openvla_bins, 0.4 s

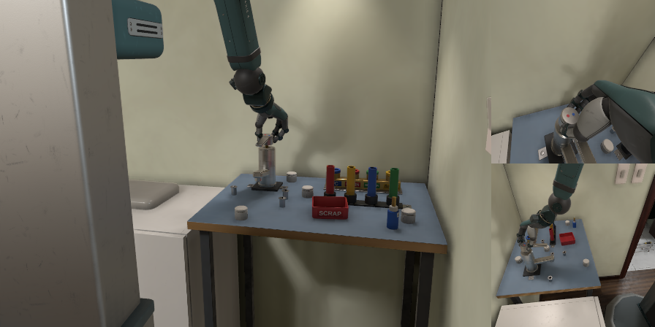R 63 -77 1246, -19 76 62, 89 -14 44, 29, tips 15 24 124, 22 69 125, 4 68 125. Base. Camera 1231, -3 -97 -24

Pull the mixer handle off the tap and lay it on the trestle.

128 127 128 128 128 128 39 129 129 128 127 127 128 128 127 128 128 128 128
